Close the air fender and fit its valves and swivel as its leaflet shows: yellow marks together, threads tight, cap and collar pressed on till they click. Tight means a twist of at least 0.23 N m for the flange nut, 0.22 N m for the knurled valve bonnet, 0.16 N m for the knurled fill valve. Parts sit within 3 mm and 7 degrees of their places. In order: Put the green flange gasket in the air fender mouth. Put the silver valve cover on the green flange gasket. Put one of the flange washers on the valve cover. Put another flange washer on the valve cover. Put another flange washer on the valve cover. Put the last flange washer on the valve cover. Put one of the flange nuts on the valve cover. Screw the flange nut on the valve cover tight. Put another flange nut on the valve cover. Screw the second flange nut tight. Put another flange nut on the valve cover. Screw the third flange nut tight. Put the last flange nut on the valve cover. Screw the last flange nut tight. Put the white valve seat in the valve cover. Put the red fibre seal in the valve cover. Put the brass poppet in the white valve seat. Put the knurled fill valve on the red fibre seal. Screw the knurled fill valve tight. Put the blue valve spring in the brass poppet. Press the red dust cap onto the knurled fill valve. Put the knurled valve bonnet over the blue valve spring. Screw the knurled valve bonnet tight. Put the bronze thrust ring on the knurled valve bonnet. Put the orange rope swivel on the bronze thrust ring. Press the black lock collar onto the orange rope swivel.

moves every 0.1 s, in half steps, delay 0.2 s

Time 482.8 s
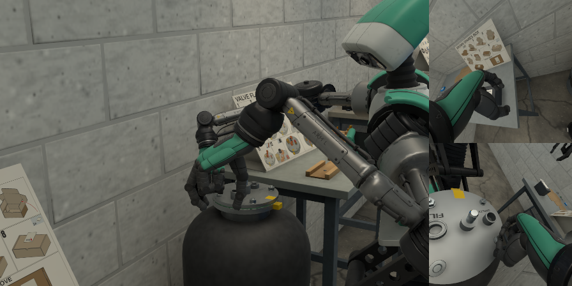C515 R498632607501600501507501400005t518532607i519560608m507545563r490543556l478542551e572567640 L501583463501600501599499484044t515483625i524424625m506423625r490460566l478461560e579578410

R504500503498544502500
hold
hold
hold
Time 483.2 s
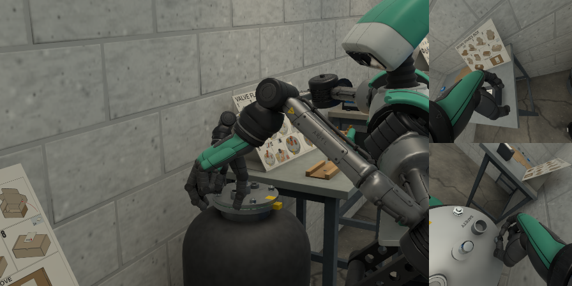C515 R498631607501600499452500412005t517532607i519560609m507545563r490543556l478542551e585564650 L501583463501600501599499484044t515483625i524424625m506423625r490460566l478461560e579578410

R502500500502494502500t501503498i500496498
R502500500500484502500t501500500i500499500
R502500500500466502500t500499500i500501500
R502498500500448500500t499498500i500502500
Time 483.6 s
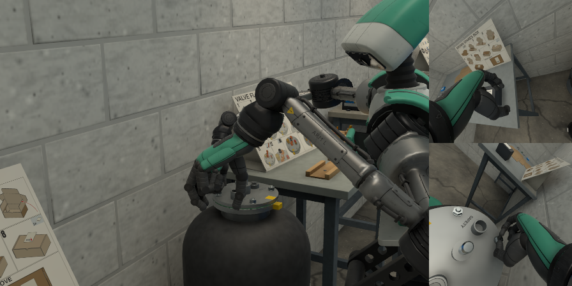C515 R498631607501600500454500411005t517532607i519560609m507545563r490543556l478542551e585564650 L501583463501600501599499484044t515483625i524424625m506423625r490460566l478461560e579578410

R500498500502424500500t499497500i500503500
R500496500502402500500t500496500i500503500
R500494500500392500500t500496500i499506499m500499504r500499504l500499503
R500494498500390500500t500498500i499504499m500499506
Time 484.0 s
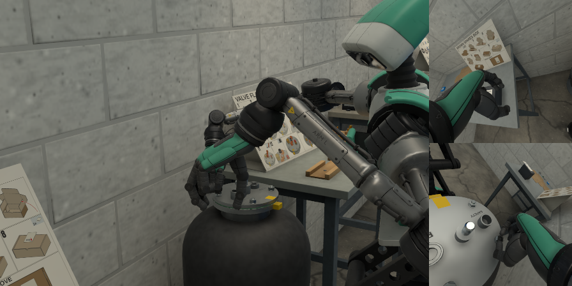C515 R498631608500600500495500400009t517530607i519562609m507545563r490543556l478542551e578567645 L501583463501600501599499484044t515483625i524424625m506423625r490460566l478461560e579578410

R500496498500390500500r500498507l501498506
R500498498502390498500m500500506r500500504l500499504
R500498498502390498500m499500505r500501503l500500503
R502498500502390500500m499500505r500500502l500500502
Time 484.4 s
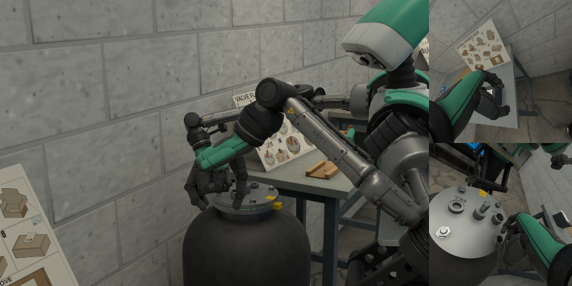C515 R498631608500600499567500426013t517527607i518567608m507544568r490541561l478540555e561569628 L501583463501600501599499484044t515483625i524424625m506423625r490460566l478461560e579578410

R502496500502390500500r500500502
R502498502502388500500
R500498502502388500500r500499501l501500501e499464504
R500498502502390500500r500499501
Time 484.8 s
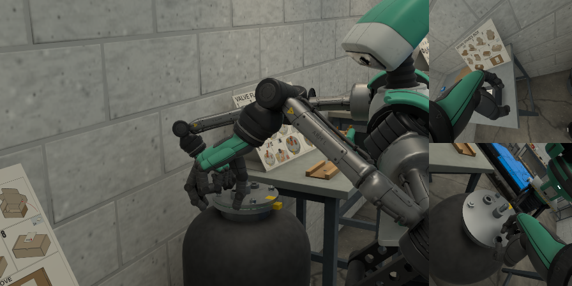C515 R499630607500600499600500495013t517527607i518567608m506544574r490542564l478540558e554568613 L501583463501600501599499484044t515483625i524424625m506423625r490460566l478461560e579578410

R500498502502392500500
R500498502502390500500r500499501l500499501
R502500502500390500500
R502500500500392500500
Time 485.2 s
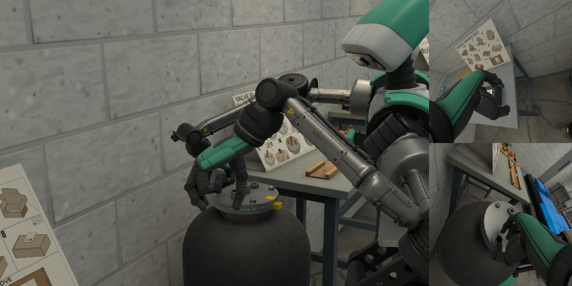C515 R499630608500600500574500567013t517527607i518567608m506544574r490541565l479540559e555560616 L501583463501600501599499484044t515483625i524424625m506423625r490460566l478461560e579578410

R502502500500392500500
R500504500500392500500
R500506500498392500500e550464557
R500506500498398500500
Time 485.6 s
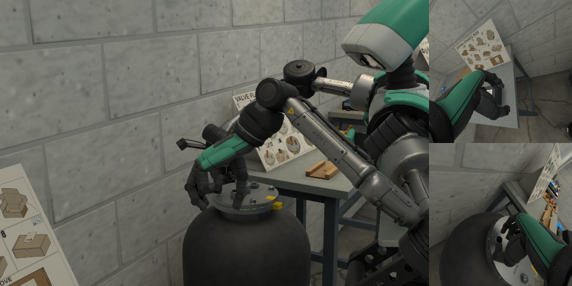C515 R499631608500600500504500600013t517527607i518567608m506544574r490540566l479539560e561552626 L501583463501600501599499484044t515483625i524424625m506423625r490460566l478461560e579578410

R502504500500434502500
R502502500500474502500
hold
hold
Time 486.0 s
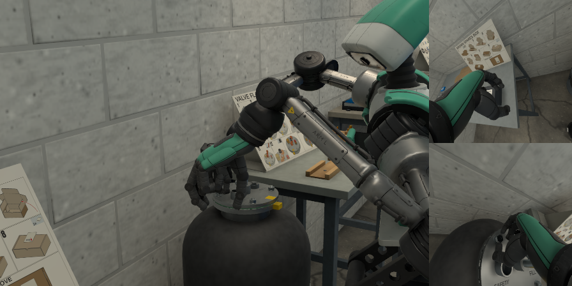C515 R499632608499600500448500585013t517527607i518567608m506544574r490540566l479539560e570547636 L501583463501600501599499484044t515483625i524424625m506423625r490460566l478461560e579578410

hold
hold
Rt500505500i500495500
hold
Ri500495500
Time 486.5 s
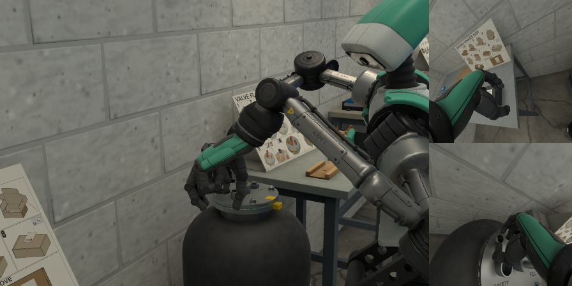C515 R499632608499600500448500585013t517527607i518567608m506544574r490540566l479539560e571546636 L501583463501600501599499484044t515483625i524424625m506423625r490460566l478461560e579578410

Ri501495500
Ri501495500
Rt500496500i500495500
Rt501499499i500499499
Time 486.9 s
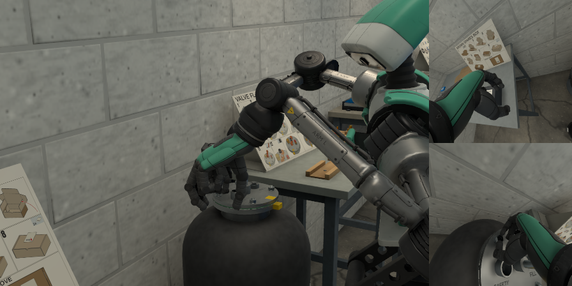C515 R499632608499600500448500585006t517532607i518562608m506544574r490540566l479539560e571546637 L501583463501600501599499484044t515483625i524424625m506423625r490460566l478461560e579578410

Rt501502499i501497498m500500499r500500499l500500499
Rt501506498i501495497m501500497r500500497l501500497
Rt500505498i501494497
Rt500506498i501492497m500500497r500500497l501501497
Ri501492496m500500497r500500497l501501497
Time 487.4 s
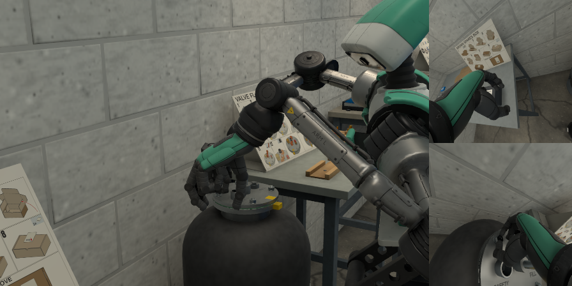C515 R499632608499600500448500586005t518532606i519560608m506544573r490540565l479539558e571546637 L501583463501600501599499484044t515483625i524424625m506423625r490460566l478461560e579578410

R500500498500524500500m500500497
R500500498500564500500m500500497r500500497l500500498
R500502498500594500500m500500497r500500497l500500498
R500502498500604498500
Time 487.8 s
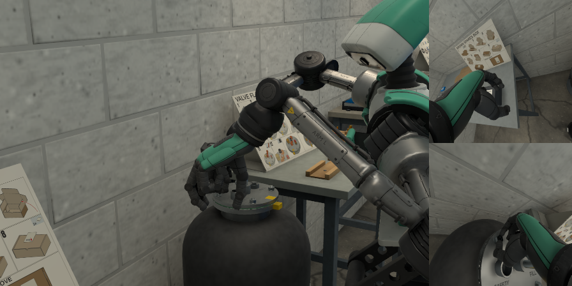C515 R499632608499600500453500588005t518532607i518560609m506544569r490540561l479540555e570547636 L501583463501600501599499484044t515483625i524424625m506423625r490460566l478461560e579578410

R500502498500606498500t501506497m500500497r500501498l500501498
R500502498500606500500
R498502500502606500500
R498500500502608500500m500501498r499501499l500501499
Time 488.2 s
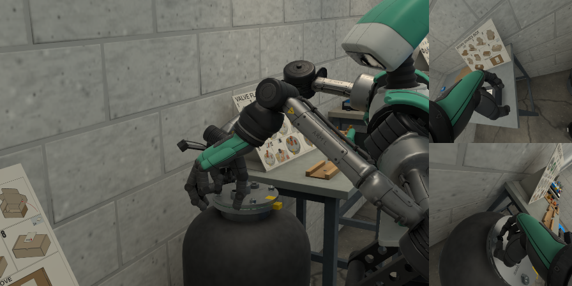C515 R499632608499600500521500598005t517532607i518560609m506544566r490540558l479540553e560553625 L501583463501600501599499484044t515483625i524424625m506423625r490460566l478461560e579578410

R498500500500608500500
R498502500500606500500
R498502500500606500500r500501499
R498502500500606500500
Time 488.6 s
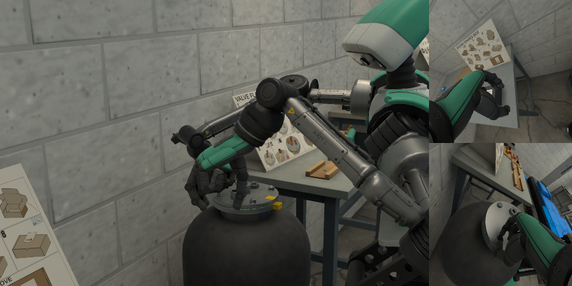C515 R499632608500600501583500556005t517532607i518560609m506545563r490541557l478541551e554562616 L501583463501600501599499484044t515483625i524424625m506423625r490460566l478461560e579578410

R498502502500606500500
R498502502502606500500
R500502502502608500500
R500502502500608502500e541496590
